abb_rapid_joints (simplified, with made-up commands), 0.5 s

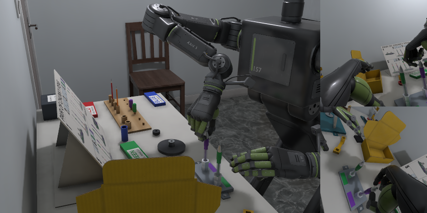R joints 106 18 -112 127 53 -69 99, 377 17 121, -1 -1 -100, 93 36 -1, 9, tips 18 30 106, 18 64 108, 6 45 69, -10 42 60, -22 40 55. L joints -14 13 23 127 83 -58 -26, 397 200 122, 42 -67 -61, -74 14 -66, 96, tips 15 12 123, 21 -106 124, 4 -106 125, -13 -107 122, -28 -104 102. Torso joints 393. Base. Camera 967 656 600, -51 -76 -40, -83 56 -1
T_ROB_R: MoveAbsJ [106.1,18.1,-112.2,126.8,53.0,-68.8,99.0], v10, fine, tool0;
T_ROB_R: g_MoveTo 8.9;
T_ROB_R: Set_thumb [17.6,30.2,106.4];
T_ROB_R: Set_index [17.9,63.6,108.0];
T_ROB_R: Set_middle [6.1,44.6,68.8];
T_ROB_R: Set_ring [-9.8,42.1,60.3];
T_ROB_R: Set_little [-22.0,39.9,54.9];
T_ROB_L: MoveAbsJ [-14.3,13.2,23.1,127.2,82.9,-57.6,-26.4], v10, fine, tool0;
T_ROB_L: g_MoveTo 96.0;
T_ROB_L: Set_thumb [15.0,12.0,123.1];
T_ROB_L: Set_index [21.1,-105.7,124.2];
T_ROB_L: Set_middle [4.0,-106.2,125.3];
T_ROB_L: Set_ring [-12.6,-106.9,121.5];
T_ROB_L: Set_little [-28.1,-104.4,102.2];
Set_torso [393.3];
Set_base [0.0,0.0,0.0];

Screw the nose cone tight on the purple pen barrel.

T_ROB_R: MoveAbsJ [112.6,25.4,-122.1,120.5,70.1,-29.8,43.8], v80, fine, tool0;
T_ROB_R: g_MoveTo 8.3;
T_ROB_R: Set_thumb [17.6,30.1,106.3];
T_ROB_R: Set_index [17.9,63.4,107.9];
T_ROB_R: Set_middle [6.1,43.8,73.7];
T_ROB_R: Set_ring [-9.8,40.3,65.8];
T_ROB_R: Set_little [-21.7,39.6,57.7];
